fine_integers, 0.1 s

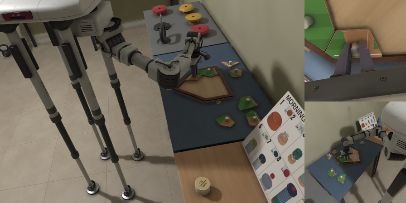R 615 152 44, 0 0 -100, -29 -96 0, 15. Base. Camera 717 -1081 929, -22 73 -65, 97 18 -14
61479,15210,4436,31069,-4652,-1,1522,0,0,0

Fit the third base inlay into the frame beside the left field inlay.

61473,15390,4141,31077,-4657,8,45,-25,4,0
